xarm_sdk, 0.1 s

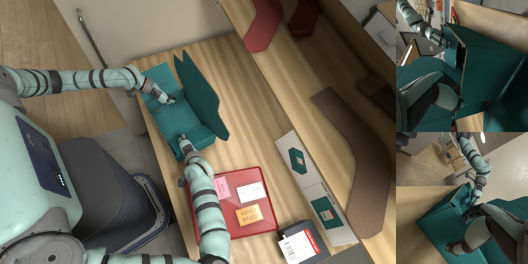R 428 -47 61, 30 23 -92, 2 97 25, 54, tips 13 6 104, 18 73 103, 4 73 106. L 483 173 60, 66 6 -75, -16 99 -6, 0, tips 10 -34 104, 18 -42 105, 5 -43 105. Base. Camera 282 -315 912, 23 33 -92, 85 -53 2
right.set_servo_cartesian([428.4, -46.9, 61.2, 164.8, 16.8, 174.3])
right.set_gripper_position(566)
right.move_thumb(12.7, 6.5, 104.4)
right.move_index(18.4, 72.9, 103.0)
right.move_middle(3.5, 72.6, 105.6)
left.set_servo_cartesian([483.0, 173.0, 59.9, -175.2, 41.4, -167.7])
left.set_gripper_position(0)
left.move_thumb(10.3, -33.6, 103.5)
left.move_index(18.0, -42.3, 105.2)
left.move_middle(5.4, -43.0, 104.7)
base.move(0.0, 0.0, 0.0)

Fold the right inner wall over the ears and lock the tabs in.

right.set_servo_cartesian([430.2, -45.8, 52.6, 165.6, 17.6, 174.4])
right.set_gripper_position(524)
right.move_thumb(12.7, 10.4, 104.4)
right.move_index(18.2, 71.2, 104.7)
right.move_middle(3.6, 73.3, 105.6)
left.set_servo_cartesian([483.9, 173.2, 61.1, -175.7, 41.1, -167.7])
left.move_thumb(17.9, -67.6, 82.6)
left.move_index(14.7, -18.3, 90.3)
left.move_middle(4.2, -30.3, 97.9)
base.move(0.1, -0.1, 0.0)
